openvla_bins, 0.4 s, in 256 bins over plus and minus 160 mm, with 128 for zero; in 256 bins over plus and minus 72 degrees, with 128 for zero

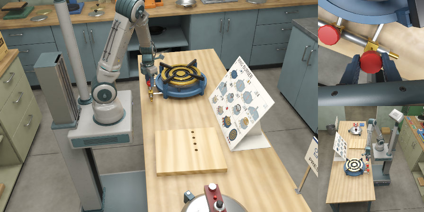R -53 -133 1540, 5 79 60, 57 47 -67, 36. Base. Camera 922, -5 -80 -60

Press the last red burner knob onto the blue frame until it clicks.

129 145 141 128 128 128 1 128 128 128
